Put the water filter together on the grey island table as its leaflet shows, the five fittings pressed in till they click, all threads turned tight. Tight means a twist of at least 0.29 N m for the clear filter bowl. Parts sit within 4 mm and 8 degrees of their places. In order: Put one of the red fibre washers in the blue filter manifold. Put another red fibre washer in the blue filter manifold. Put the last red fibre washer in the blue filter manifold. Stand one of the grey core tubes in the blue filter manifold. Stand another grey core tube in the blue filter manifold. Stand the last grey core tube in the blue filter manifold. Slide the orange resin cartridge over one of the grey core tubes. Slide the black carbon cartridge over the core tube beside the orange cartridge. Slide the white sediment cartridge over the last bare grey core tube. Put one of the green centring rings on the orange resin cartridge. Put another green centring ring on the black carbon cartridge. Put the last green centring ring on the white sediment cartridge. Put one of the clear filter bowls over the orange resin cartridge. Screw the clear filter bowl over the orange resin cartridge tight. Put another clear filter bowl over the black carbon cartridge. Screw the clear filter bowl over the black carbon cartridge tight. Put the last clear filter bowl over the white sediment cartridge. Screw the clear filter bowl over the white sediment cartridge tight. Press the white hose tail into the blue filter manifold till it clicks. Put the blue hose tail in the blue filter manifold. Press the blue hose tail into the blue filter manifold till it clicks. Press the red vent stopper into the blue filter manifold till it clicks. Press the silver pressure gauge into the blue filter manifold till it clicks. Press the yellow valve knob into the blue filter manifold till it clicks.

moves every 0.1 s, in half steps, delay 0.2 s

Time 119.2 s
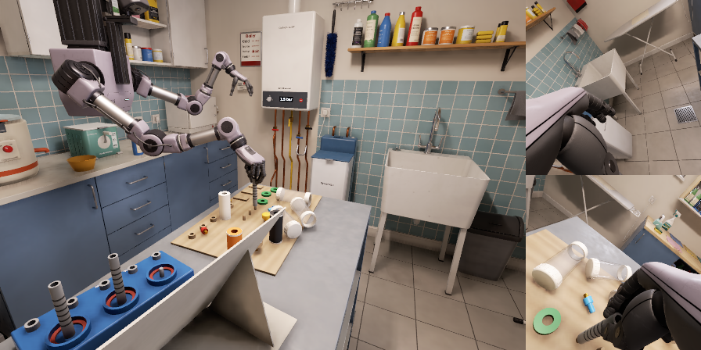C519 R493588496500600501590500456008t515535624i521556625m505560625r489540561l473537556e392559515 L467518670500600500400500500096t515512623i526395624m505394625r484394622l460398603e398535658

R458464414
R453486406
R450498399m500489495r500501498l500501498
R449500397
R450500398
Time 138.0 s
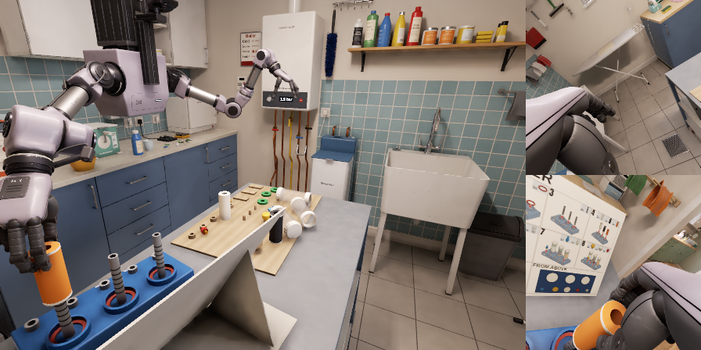C519 R410571347500600498532498405033t515521624i522569625m505568625r488543556l472540551e348538431 L528518621500600500405500531096t515512623i526395624m505394625r484394622l460398603e459535630

R499558502
R500556500
R500550500
R500540500
R500528500
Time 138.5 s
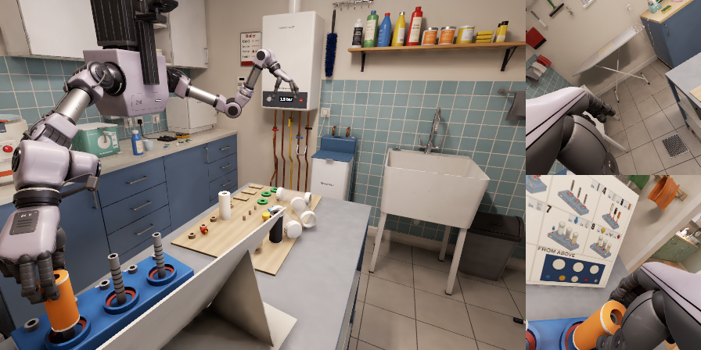C519 R409586347501600499532498405033t515521624i522569625m505568625r488543556l472540551e349544435 L528518621500600500405500531096t515512623i526395624m505394625r484394622l460398603e459535630

R500516500
R501508498
R500510500
R500508500
hold
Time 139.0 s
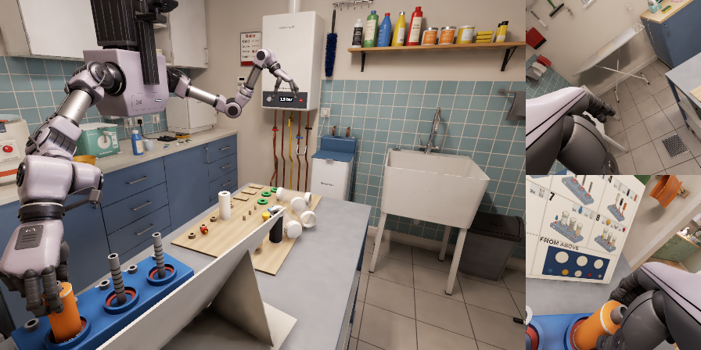C519 R409592347501600498532498405033t515521624i522569625m505568625r488543556l472540551e351547436 L528518621500600500405500531096t515512623i526395624m505394625r484394622l460398603e459535630

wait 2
R500502500t501511498i500495499m500495498
Rt500499500i500499500m500499500
Ri500501500m500501500
hold
Rt500500499i500501500m500501500
Rt500499500i500501500m500501500
Rt500495500i501505500m500505500r500500501
Ri501507500m500509500r500498505l500499504
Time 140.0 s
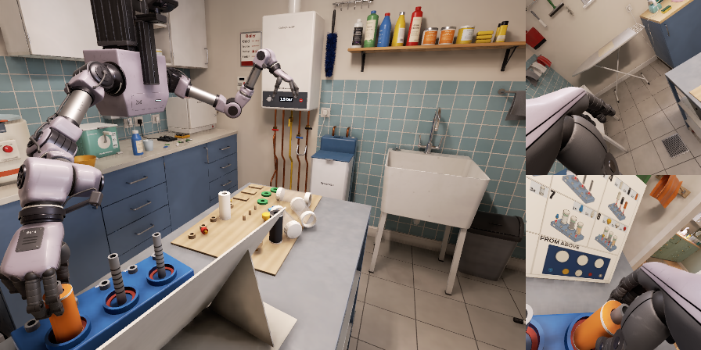C519 R409593347501600498532498405037t515519624i523571625m505570625r488543556l472540551e352547437 L528518621500600500405500531096t515512623i526395624m505394625r484394622l460398603e459535630

Rt500498501i500505500m500506500r500499505
Rt500501501i500501500r500499505l500499504
Rr500499505l500499505
Rr500499505
R500492500l500499503
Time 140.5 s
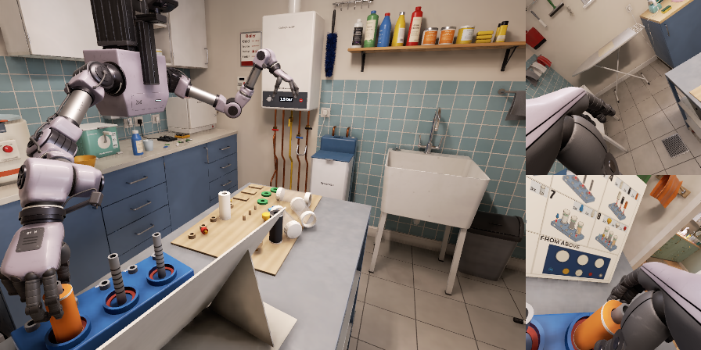C519 R409593347501600498532498405047t515516625i523577626m505577625r489541561l473539555e352547437 L528518621500600500405500531096t515512623i526395624m505394625r484394622l460398603e459535630

R500482500
R500460500r500500501l500500501
R500438500
R506426505t500499500i500501500m500501500
R518436517502496501500
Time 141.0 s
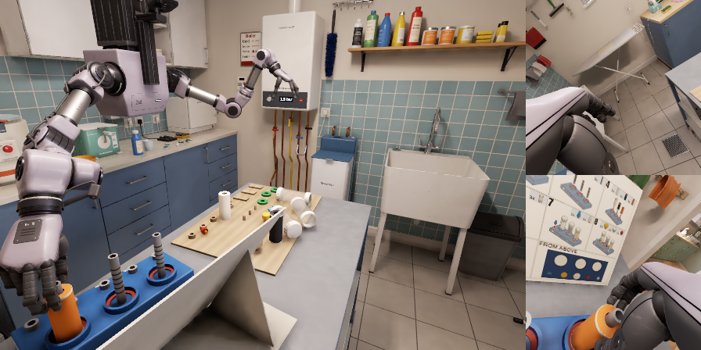C519 R410587347501600498532498405046t515516625i523577626m505577625r489540566l473538559e350546436 L528518621500600500405500531096t515512623i526395624m505394625r484394622l460398603e459535630

R537456535502490501500
R557478553503486499500
R573496567503484499500
R577500571500484500500
R582500575500482500500
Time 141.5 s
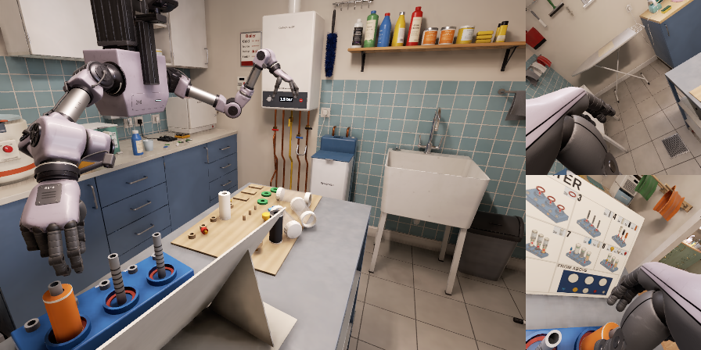C519 R419575355501600499539499408047t515516625i523577626m505578625r489540566l473538559e350543434 L528518621500600500405500531096t515512623i526395624m505394625r484394622l460398603e459535630

R582500575502482501500
R582500575502482501500
R582500575500482500500
R582500575500482500500
R580500575502482501500
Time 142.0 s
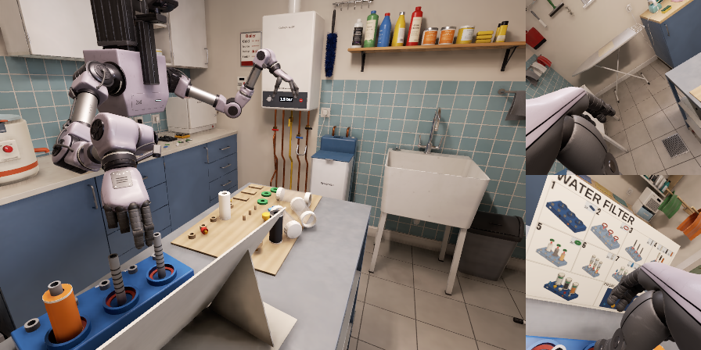C519 R440575375501600499553499415047t515516625i523577626m505578625r489540566l473538559e363552442 L528518620500600500405500531096t515512623i526395624m505394625r484394622l460398603e459535630

R582498575502482501500
R580500575500482500500
R580500575500482500500
R582500575500482500500
R584498576500480500500
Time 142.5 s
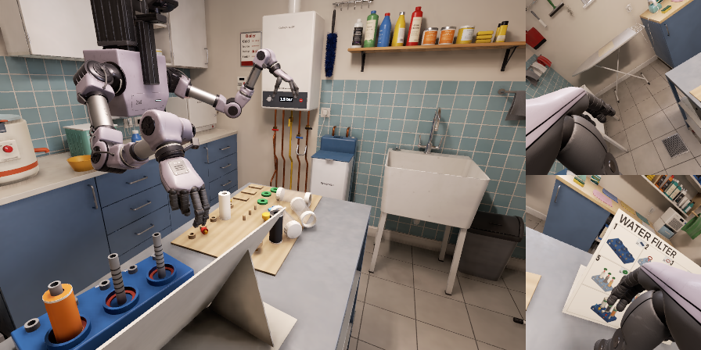C519 R461575395501600500566499425047t515516625i523577626m505578625r489540566l473538559e381558455 L528518621500600500405500531096t515512623i526395624m505394625r484394622l460398603e459535630

R582500575500480500500
R580500575500482500500
R584500576502482501500
R582500575502482501500
R578502574500482500500
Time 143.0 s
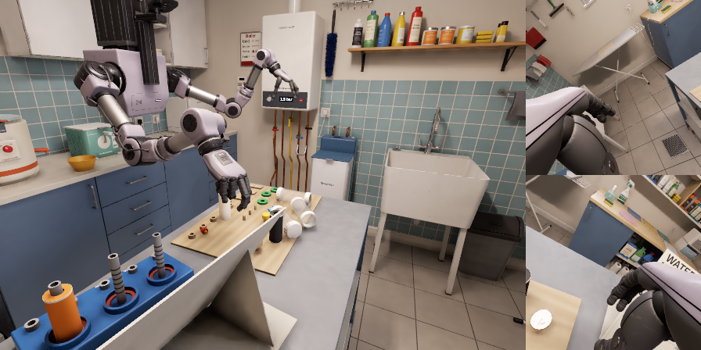C519 R483575415500600500578500438047t515516625i523577626m505578625r489540566l473538559e399556469 L528518621500600500405500531096t515512623i526395624m505394625r484394622l460398603e459535630

R578512574500482500500
R579526572501484498500
R570540563501486498500
R558556556501488498500
R538554537498492499500
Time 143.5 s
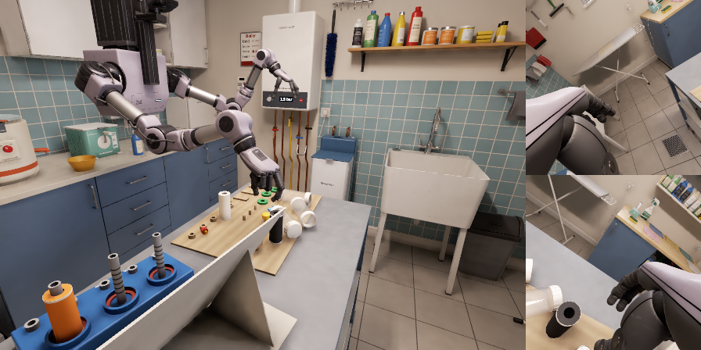C519 R504578434500600501587501451047t515516625i523578626m505578625r489540566l473538559e413548482 L528518620500600500405500531096t515512623i526395624m505394625r484394622l460398603e459535630

R518542519498496499500
R508524506
R503510499
hold
hold
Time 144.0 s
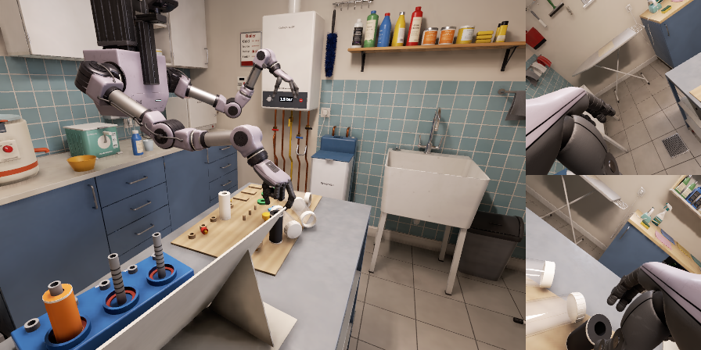C519 R511588441500600500590500456047t515516625i523578626m505578625r489540566l473538559e417544487 L528518621500600500405500531096t515512623i526395624m505394625r484394622l460398603e459535630

R498508499
R498518499
R497532501500498500500
R500542500
R500542500
R500532500t500503500i500498500m500498500
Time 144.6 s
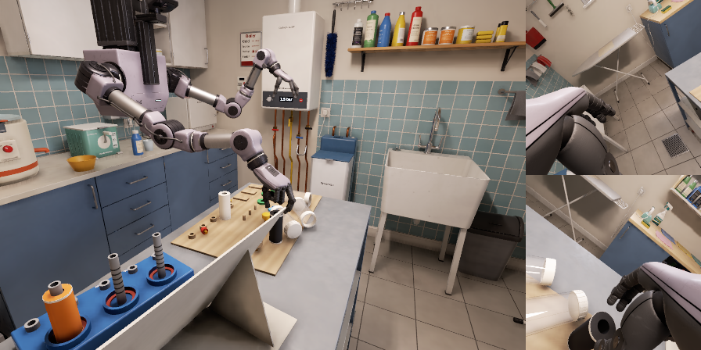C519 R511592441500600500590500456047t515516625i523578626m505578625r489540566l473538559e417545487 L528518621500600500405500531096t515512623i526395624m505394625r484394622l460398603e459535630

R500522500t500506500i500495500m500495500
R500516500m500495500
R500506500t500506500i499495500m500495500
Rt500505500i499495500m500495500
Rt500500499i499494500m500495500
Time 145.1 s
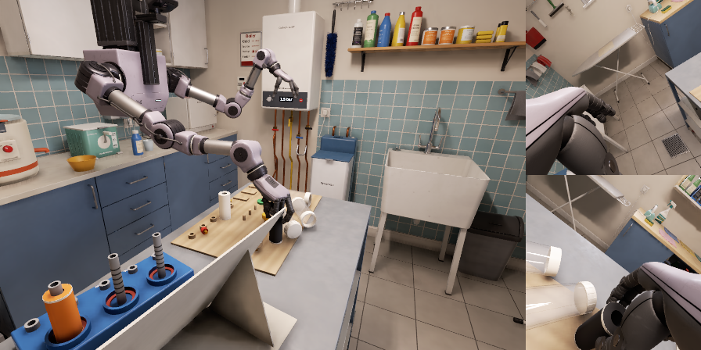C519 R511600441500600500590500456039t515520625i523574626m505574625r489540566l473538559e417545487 L528518621500600500405500531096t515512623i526395624m505394625r484394622l460398603e459535630

Rt501505498i500498499m500498499
Rt501515496i500495498m500496498r500500498l500500498
Rt502524494i499493498m500493497r500500497
R500498500t502524494i499490498m500491497l500500497
R500488500t502521495m500490497r500500497
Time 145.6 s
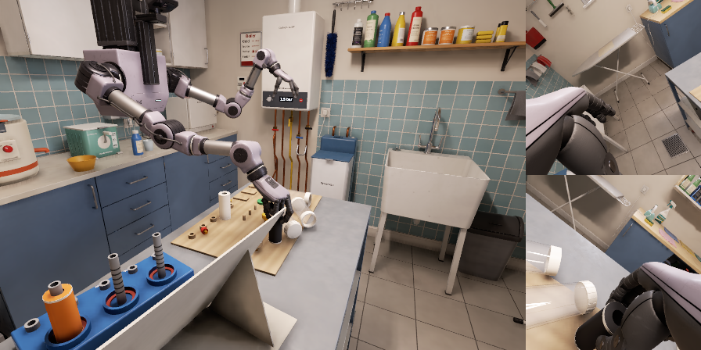C519 R511600441500600500590500456034t515522624i523571625m505571625r489540566l473538559e417545487 L528518621500600500405500531096t515512623i526395624m505394625r484394622l460398603e459535630

R499472497r500500497l500500498
R489446490500502500500l500500498
R474424479498506499500r500500497l500500498
R460416468498508499500
R449414459498508499500m500489496r500501497l500501498
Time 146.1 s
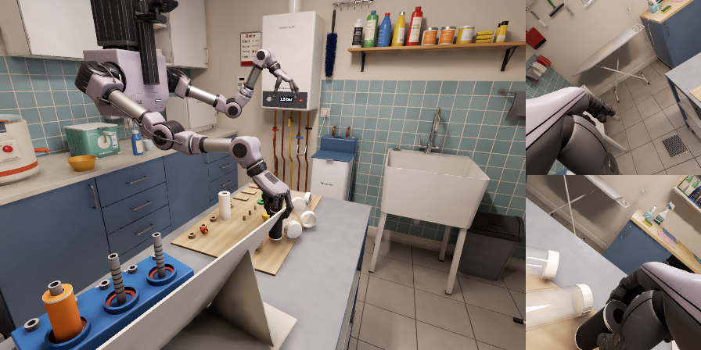C519 R510595440500600500590500456032t515524624i523570625m505572625r489540561l473538555e416546487 L528518621500600500405500531096t515512623i526395624m505394625r484394622l460398603e459535630

R442418453496510498500
R437418451496510498500
R435422450496510500500r500501498l500501498
R435426446496512500500
R429436443496514500500
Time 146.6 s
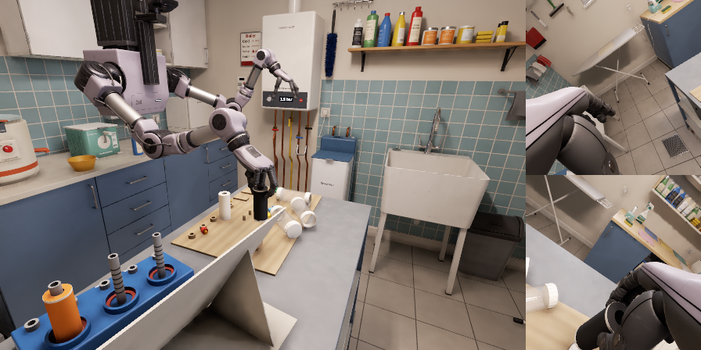C519 R497573430502600497586496449031t515524624i522569625m505572625r488541557l473539553e409553481 L528518621500600500405500531096t515512623i526395624m505394625r484394622l460398603e459535630

R424450440496514500500
R419470436496514500500
R415486432494514499500
R413498431494514499500
R416500434494514499500
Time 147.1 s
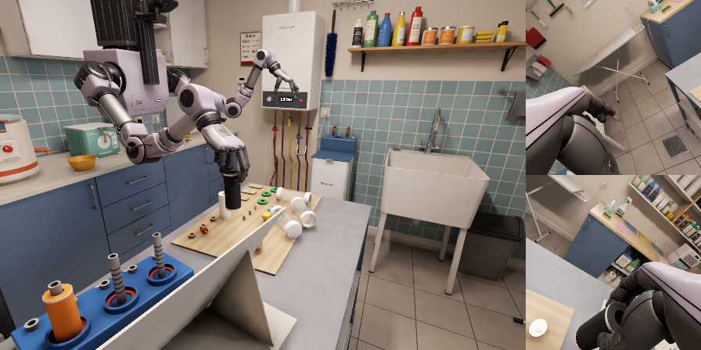C519 R478558415503600492579493439031t515524624i522569625m505572625r488542556l472540551e400555469 L528518621500600500405500531096t515512623i526395624m505394625r484394622l460398603e459535630

R415500432494516499500
R415500432494516499500
R416500434494514499500
R414500434494514499500
R416500434494516499500
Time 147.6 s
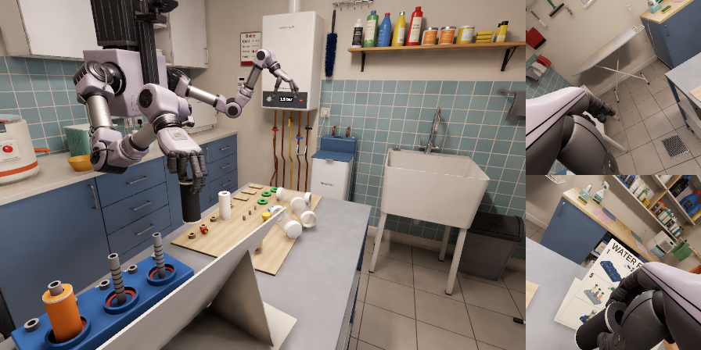C519 R456558397502599486570488429031t515524624i522569625m505572625r488542556l472540551e378558454 L528518621500600500405500531096t515512623i526395624m505394625r484394622l460398603e459535630

R418500433494516499500
R418500435494514499500
R428500442496512500500
R445502457496510500500
R464506472497506501500
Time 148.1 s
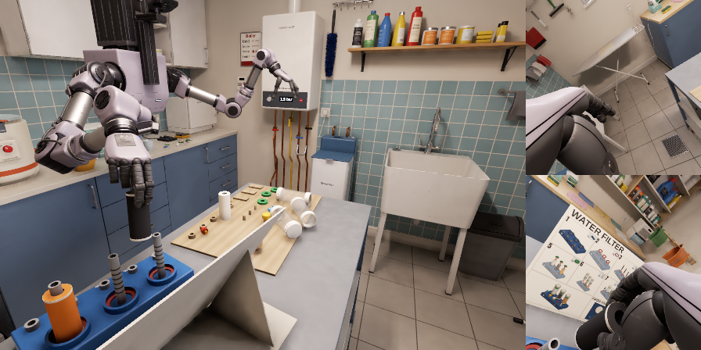C519 R433558379501598480560484422031t515524624i522569625m505572625r488542556l472540551e350550438 L528518621500600500405500531096t515512623i526395624m505394625r484394622l460398603e459535630

R480510486
R492512494500502500500
R500510500
R502508501
hold
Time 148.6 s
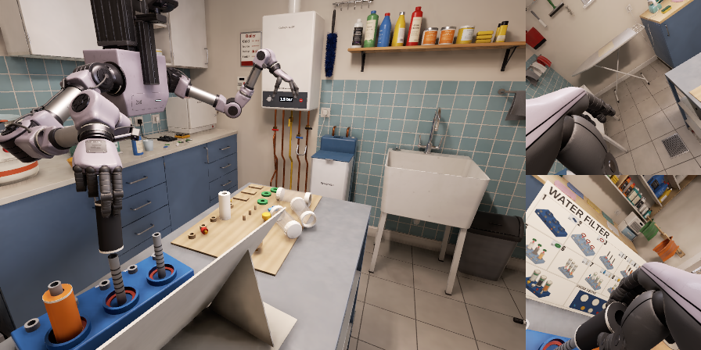C519 R424560372499598478556482419031t515524624i522569625m505572625r488542556l472540551e338541434 L528518621500600500405500531096t515512623i526395624m505394625r484394622l460398603e459535630

hold
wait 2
R500500500497500501500
R501502503495500502500
R503504503495500502500
R503506503495500502500
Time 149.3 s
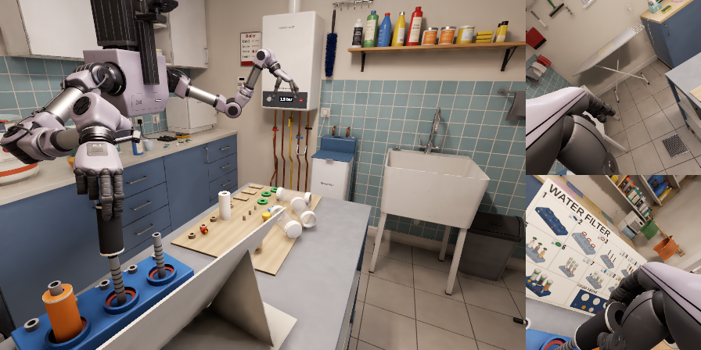C519 R425561372499597478556482419031t515524624i522569625m505572625r488542556l472540551e339542434 L528518621500600500405500531096t515512623i526395624m505394625r484394622l460398603e459535630

R503504503495500502500
R501504503
R502504501
R500504500
R500504500
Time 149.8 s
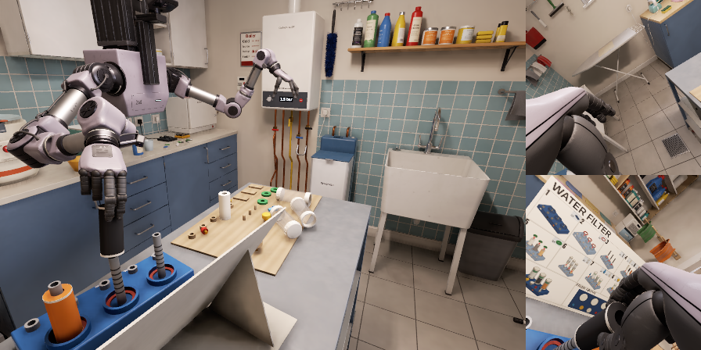C519 R425562373497596473556479420031t515524624i522569625m505572625r488542556l472540551e340546436 L528518621500600500405500531096t515512623i526395624m505394625r484394622l460398603e459535630

R501502498
R501502498
R500500496
hold
R500500496503500499500
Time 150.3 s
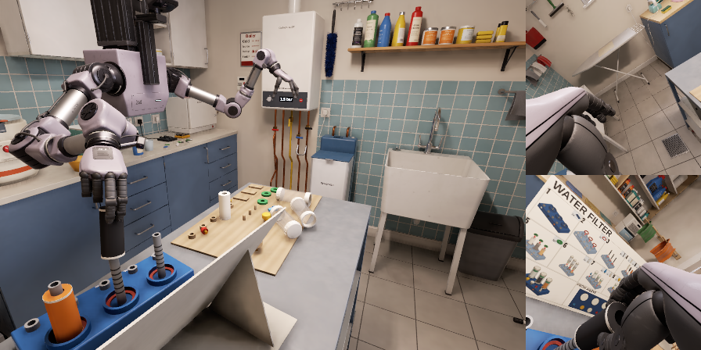C519 R425563373497596473556479420031t515524624i522569625m505572625r488542556l472540551e340547437 L528518621500600500405500531096t515512623i526395624m505394625r484394622l460398603e459535630

R499500493507500499500
R499500488512500499500
R501500487513500500500
R500502487513500500500
R499504488514500498500
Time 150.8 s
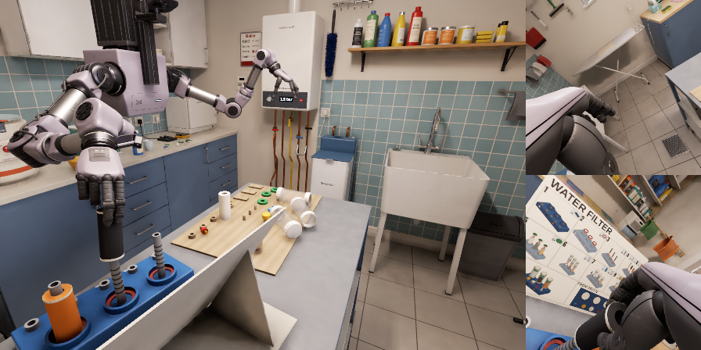C519 R425564371498598478556483419031t515524624i522569625m505572625r488542556l472540551e341545435 L528518621500600500405500531096t515512623i526395624m505394625r484394622l460398603e459535630

R499504488515500500500
R499504488515500500500
R500504491512500499500
R499504493507500499500
hold
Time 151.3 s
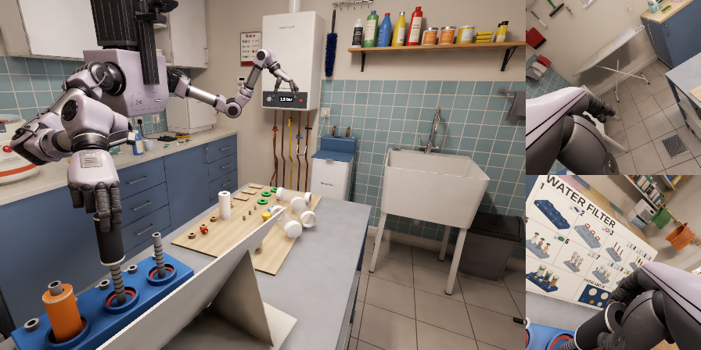C519 R425565369498600492556494417031t515524624i522569625m505572625r488542556l472540551e345543434 L528518621500600500405500531096t515512623i526395624m505394625r484394622l460398603e459535630

R501500498
R501500498500500500500
hold
hold
hold
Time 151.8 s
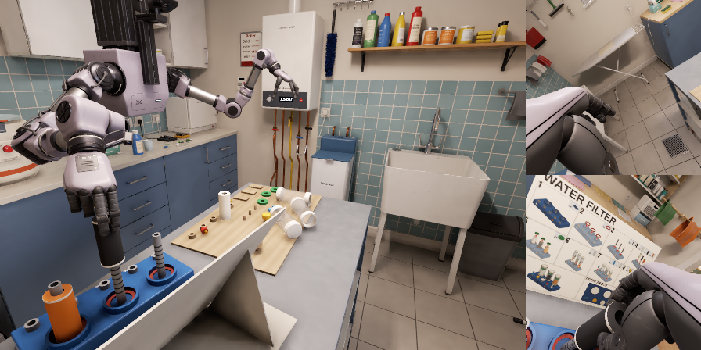C519 R425566368499600495556497417031t515524624i522569625m505572625r488542556l472540551e346542434 L528518621500600500405500531096t515512623i526395624m505394625r484394622l460398603e459535630

R500508500
R499518502
R497534501
R498546499
R500554500503500499500
